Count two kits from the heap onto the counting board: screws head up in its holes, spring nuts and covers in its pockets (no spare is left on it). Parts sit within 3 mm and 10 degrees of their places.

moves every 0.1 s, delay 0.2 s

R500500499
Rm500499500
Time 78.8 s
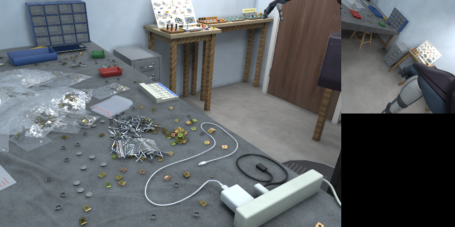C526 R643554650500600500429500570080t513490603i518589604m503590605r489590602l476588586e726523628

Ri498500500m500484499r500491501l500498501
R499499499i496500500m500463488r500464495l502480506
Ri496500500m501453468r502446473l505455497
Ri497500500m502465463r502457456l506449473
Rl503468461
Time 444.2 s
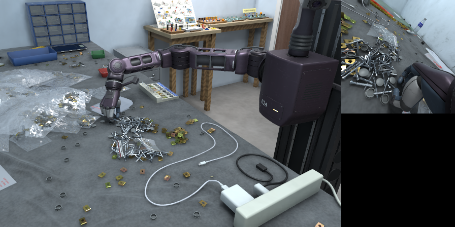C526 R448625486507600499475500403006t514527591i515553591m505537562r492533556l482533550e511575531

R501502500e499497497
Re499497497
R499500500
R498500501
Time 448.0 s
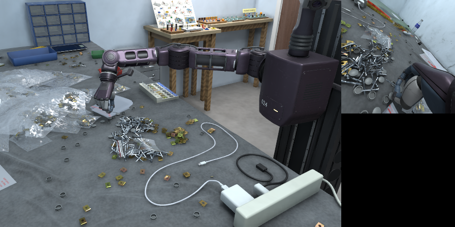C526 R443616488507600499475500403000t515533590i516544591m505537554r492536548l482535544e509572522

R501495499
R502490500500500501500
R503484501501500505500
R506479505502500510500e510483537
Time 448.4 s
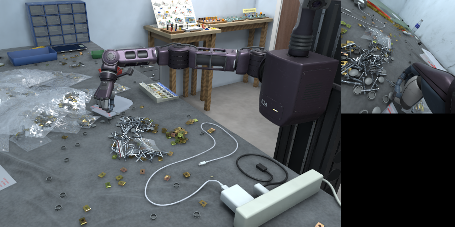C526 R443615488506600499475500403000t515533590i516544591m505537554r492536548l482535544e509571523

R512475514503500515500e519478554
R521474524504501517500
R529482534504501518500
R534491540504501518500
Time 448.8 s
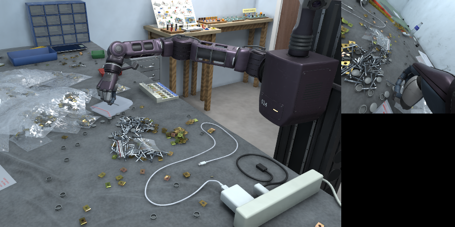C526 R448605495487599504474500404000t515533590i516544591m505537554r492536548l482535544e515564540

R537498544504500518500
R538500544505500517500
R538500544505500517500
R538499544505500518500
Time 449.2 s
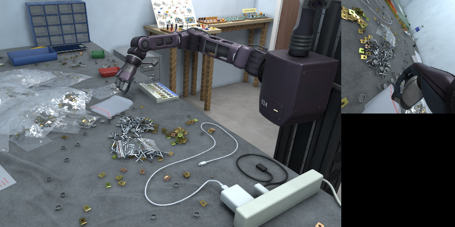C526 R460604511464593510473500404000t515533590i516544591m505537554r492536548l482535544e533565564

R537500545505501518500
R536501543505501517500
R531504538505501517500
R526508532506500517500e551526516
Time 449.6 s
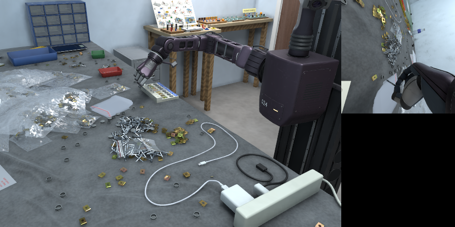C526 R472604526445582516472499404000t515533590i516544591m505537554r492536548l482535544e555574579

R519511523506501518500
R513514515505501518500
R508514507505501518500
R504512503505501516500
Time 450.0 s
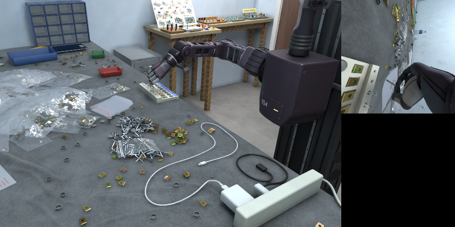C526 R480607537428566522471500404000t515533590i516544591m505537554r492536548l482535544e573583584

R502507500504500511500
hold
hold
hold
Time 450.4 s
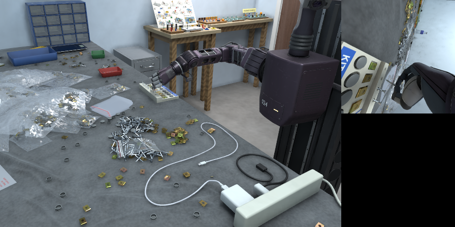C526 R481610538419553525470500405000t515533590i516544591m505537554r492536548l482535544e578586584

Rt500503499
R500500498
R499501498
hold
hold
